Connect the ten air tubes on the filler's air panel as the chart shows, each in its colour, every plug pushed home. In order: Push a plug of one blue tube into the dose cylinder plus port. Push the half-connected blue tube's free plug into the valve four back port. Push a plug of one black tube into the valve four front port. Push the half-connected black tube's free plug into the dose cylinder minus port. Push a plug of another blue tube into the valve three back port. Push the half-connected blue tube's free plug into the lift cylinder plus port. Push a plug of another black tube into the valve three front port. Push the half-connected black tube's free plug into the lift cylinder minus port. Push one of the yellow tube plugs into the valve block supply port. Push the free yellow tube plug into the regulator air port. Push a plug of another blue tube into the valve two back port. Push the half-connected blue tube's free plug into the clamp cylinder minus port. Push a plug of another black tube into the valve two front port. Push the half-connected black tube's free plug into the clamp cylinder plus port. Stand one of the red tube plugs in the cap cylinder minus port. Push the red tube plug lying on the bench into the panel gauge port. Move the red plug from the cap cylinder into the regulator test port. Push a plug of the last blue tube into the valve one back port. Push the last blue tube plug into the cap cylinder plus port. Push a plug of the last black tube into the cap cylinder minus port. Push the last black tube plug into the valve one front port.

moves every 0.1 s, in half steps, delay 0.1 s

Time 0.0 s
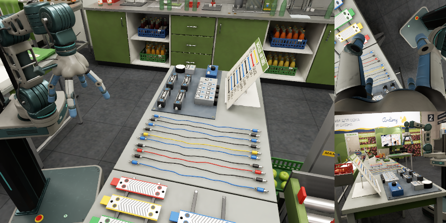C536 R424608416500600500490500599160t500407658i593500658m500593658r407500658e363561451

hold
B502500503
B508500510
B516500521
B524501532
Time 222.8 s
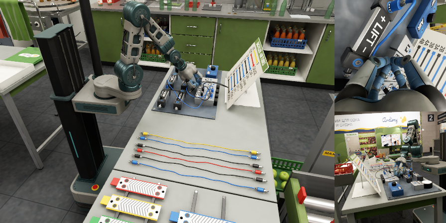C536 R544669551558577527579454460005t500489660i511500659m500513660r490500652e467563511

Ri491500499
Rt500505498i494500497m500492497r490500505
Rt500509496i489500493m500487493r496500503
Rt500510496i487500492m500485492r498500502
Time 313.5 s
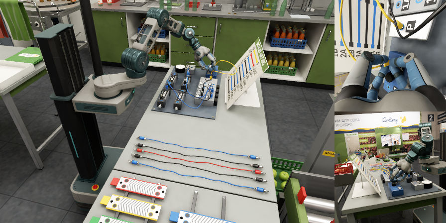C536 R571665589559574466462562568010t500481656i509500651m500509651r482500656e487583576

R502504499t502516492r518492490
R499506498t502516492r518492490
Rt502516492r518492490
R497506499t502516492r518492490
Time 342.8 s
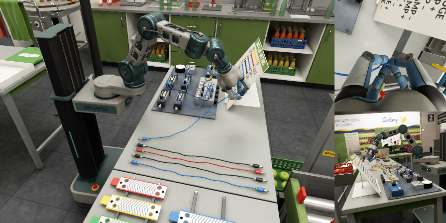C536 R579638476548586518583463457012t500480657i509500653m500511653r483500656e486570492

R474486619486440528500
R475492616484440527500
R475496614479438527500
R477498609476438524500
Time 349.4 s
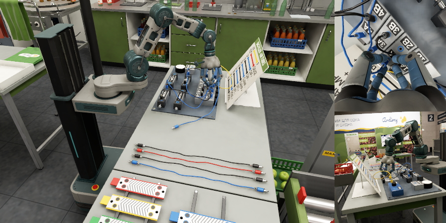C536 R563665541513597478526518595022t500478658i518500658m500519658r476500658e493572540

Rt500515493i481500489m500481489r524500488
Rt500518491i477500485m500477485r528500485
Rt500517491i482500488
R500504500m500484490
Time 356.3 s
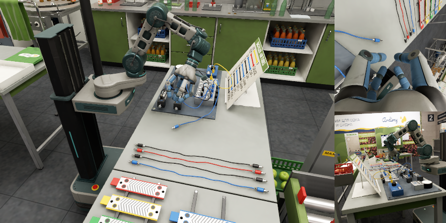C536 R509651479451573453414452516035t500473658i527500658m500527657r473500657e495574534

R499546512487500515500
R499528507494498507500
hold
hold
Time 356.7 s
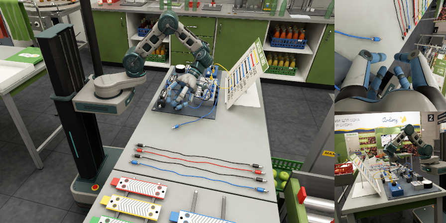C536 R508659481444564447419446521035t500473658i527500658m500527657r473500657e501579536

hold
hold
hold
R502500499e501496493
Re501494488
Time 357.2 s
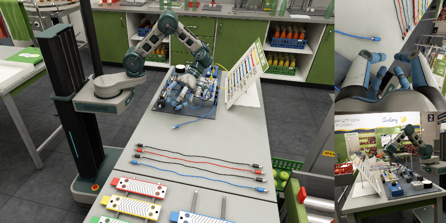C536 R508659481444564447418446521035t500473658i527500658m500527657r473500657e501578535

R503504488500504500500
R507512471499508503500
R511522456498512505500
R513530446496516506500
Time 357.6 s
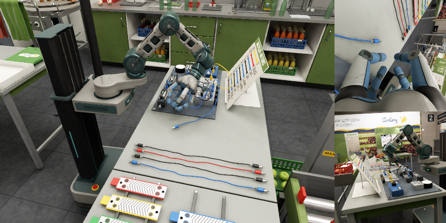C536 R509660477441563449420445524035t500473658i527500658m500527657r473500657e506582530

R511538447494518507500e555560438
R506546454495520509500e550564431
R502548466496516506500e537556446
R500546480e520536471
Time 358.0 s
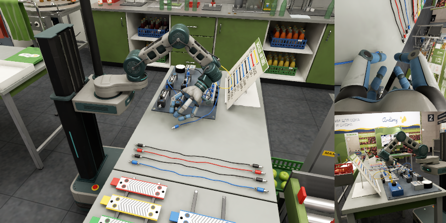C536 R511669466431558456427442537035t500473658i527500658m500527657r473500657e517595517

R500538496
R499528498t500501500i499500500m500499500r501500500
R499520498t500505500i495500500m500495500r505500500
R500514500
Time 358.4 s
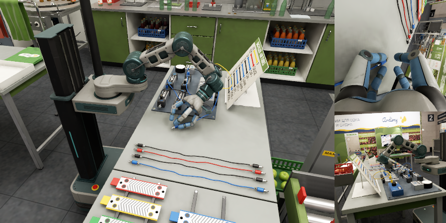C536 R511676465430557457428442539034t500474658i527500658m500527657r473500657e518598516

R501512502t500505500i495500500m500495500r505500500
R500514500t500505500i495500500m500495500r504500500
R499514498t500499501i497500500m500498500r499500501
Rt500503499i493500497m500494497r505500498
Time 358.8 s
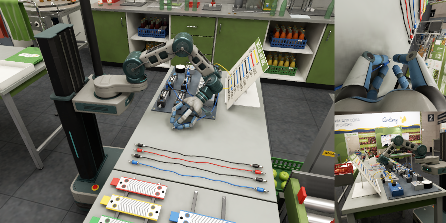C536 R511678465431558456428443539021t500481657i521500658m500521657r481500657e519599516

Rt500507496i487500493m500488493r512500494
Rt500510495i484500491m500483491r516500492
Rt500510495m500487493
R499496498i493500496m500493496
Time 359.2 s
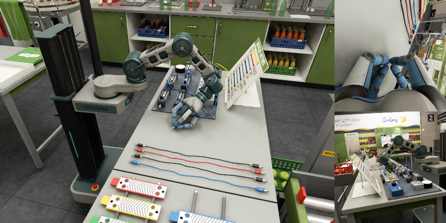C536 R511678465431558457428443539010t500482656i510500652m500511652r482500656e519599516

R499474498
R500466500t500510495i493500496m500493496r517500491
R501478502t500507497i498500499m500498499r511500495
Rt500503499i503500502m500503502r506500498
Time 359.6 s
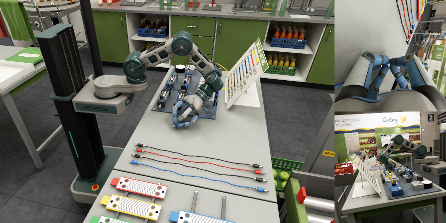C536 R511674465431558457428442538010t500482656i510500652m500510652r481500656e517596516

hold
Rr507500497
hold
hold
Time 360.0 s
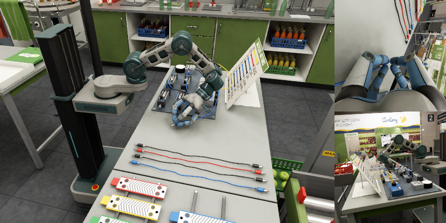C536 R511673465431558457428442538014t500481657i513500654m500513654r480500657e518597516

R500496500
R500494500
hold
hold
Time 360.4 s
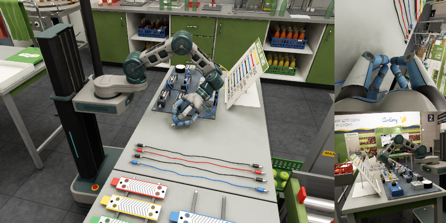C536 R511673465431558457428442538014t500481657i513500654m500513654r480500657e517596516

R500496500
R499478498503500497500
R500452500508500488500
R499424503514500478500
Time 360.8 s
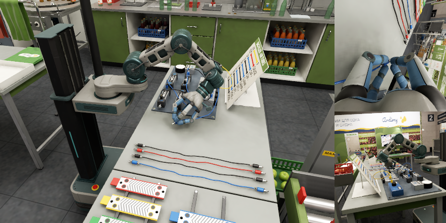C536 R511668465433561458426444537014t500481657i513500654m500513654r480500657e514591515

R501406506520500467500t500505498i499500499m500499499r509500496
R501400513527502457500t500507497i497500498m500497498r511500495
R502402519530502449500t500508496i495500497m500495497r513500494
R503414527533500446500t500509496i494500497m500494497r514500493
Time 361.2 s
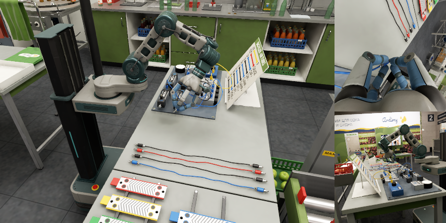C536 R512648468455585472412463528012t500481657i511500653m500512653r481500657e491570515

R501430532534500448500t500510495i493500496m500492496r516500492
R500450533528498455500t500511495i491500496m500491496r518500491
R498464529523496463500
R500472529523496468500i492500496
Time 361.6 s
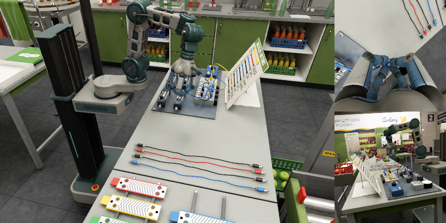C536 R513637475486599491403489521009t500482656i510500653m500510653r481500656e466561521

R500476529521494469500t500511495r518500491
R499482531522490470500
R498486534522488470500
R498490534523486472500
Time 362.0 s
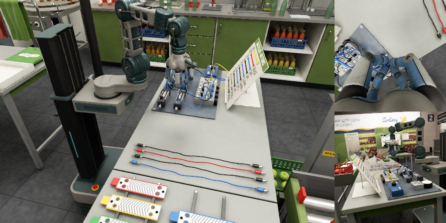C536 R513633482507600505401506514009t500482656i510500653m500510653r481500657e456561526

R495500542528480470500e511498495
R492508552532472468500e524496489
R490522557534466469500e522498475
R487542554533460472500
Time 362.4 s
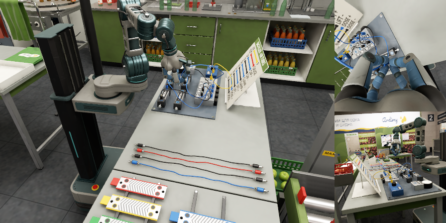C536 R512634494525593528404526498008t500483656i510500653m500510653r481500657e458561526

R488558542531460477500
R488564527526464484500
R491562515518472492500
R494554505509482496500
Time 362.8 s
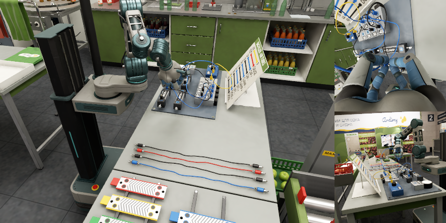C536 R509646501525582551411540479008t500483656i510500653m500510653r481500657e461561514

R496534502502492499500
R498514501500498500500
hold
R499500498t500507497i497500498m500497498r514500493
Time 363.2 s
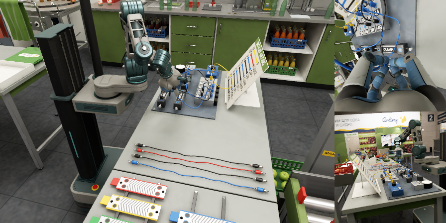C536 R509651501524581553412541476008t500483656i510500653m500510653r481500657e462562511

Rt500503499i502500501m500502501r509500496
hold
Rr509500496
Rt500505498i499500500m500499500
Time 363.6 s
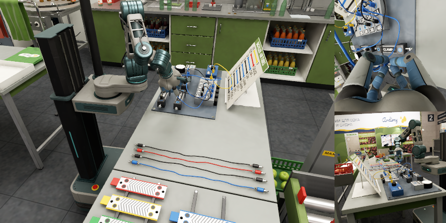C536 R508651501524581553412541476011t500482657i512500654m500512654r480500657e462562511

hold
hold
hold
hold
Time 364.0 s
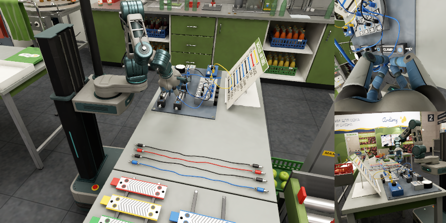C536 R508651501524581553412541476011t500482657i512500654m500512654r480500657e462562511

hold
R510478498489500505500
R524454494476500511500
R543438483464500518500i498500499m500498499r511500496
R554436469455502522500t500507497i496500498m500496498r513500494
